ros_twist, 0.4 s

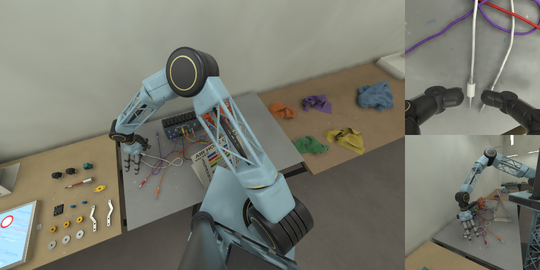R 119 700 43, -4 -1 -100, -99 -14 4, 22, tips 0 -24 158, 30 125 157, 0 22 160, -30 124 157. Camera -2 229 867, 42 19 -89, 40 -92 0

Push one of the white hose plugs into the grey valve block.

twist: {linear: {x: 0.005, y: -0.015, z: -0.073}, angular: {x: -0.01, y: -0.01, z: -0.01}}
gripper: {position: 0.022}
thumb: {thumb_x: 0.000, thumb_y: 0.000, thumb_z: 0.000}
index: {index_x: 0.000, index_y: 0.000, index_z: 0.000}
middle: {middle_x: 0.000, middle_y: 0.000, middle_z: 0.000}
ring: {ring_x: 0.000, ring_y: 0.000, ring_z: 0.000}
